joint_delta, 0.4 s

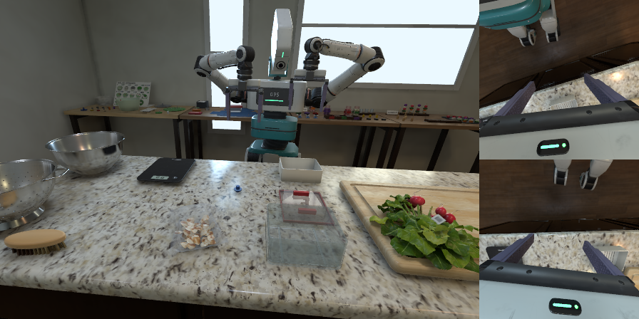R joints 121 23 -99 85 -62 97 -119, 458 -95 190, 1 0 -100, 0 100 0, 128. L joints 143 42 -106 111 133 -96 66, 330 166 232, 1 0 -100, 0 100 0, 128. Torso joints 342. Base. Camera 1411 136 391, -90 -23 -38, -26 97 2

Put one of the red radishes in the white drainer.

R501501500501500500501500 L501500500501501500501500 B588500500
